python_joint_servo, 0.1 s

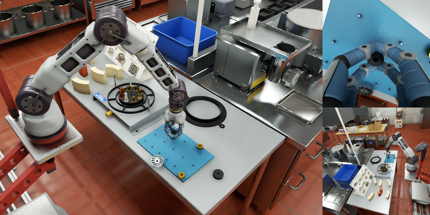R joints 37 43 103 1 35 18, 722 -338 58, 0 1 -100, 56 -83 0, 0, tips 20 -3 145, 18 2 145, -18 3 144, -18 -3 144. Torso joints 432. Base. Camera 31 -973 1012, 52 55 -65, 74 -67 3
arm.servo_j([0.646, 0.745, 1.793, 0.010, 0.606, 0.320])
arm.gripper.move(0.000)
arm.move_thumb(0.020, -0.003, 0.145)
arm.move_index(0.018, 0.002, 0.145)
arm.move_middle(-0.018, 0.003, 0.144)
arm.move_ring(-0.018, -0.003, 0.144)
torso.move(0.432)
base.move(0.000, 0.000, 0.000)

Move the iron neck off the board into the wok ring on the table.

arm.servo_j([0.618, 0.828, 1.597, 0.009, 0.717, 0.541])
arm.move_thumb(0.018, 0.036, 0.109)
arm.move_index(0.018, -0.048, 0.088)
arm.move_middle(-0.018, -0.047, 0.089)
arm.move_ring(-0.018, 0.045, 0.090)
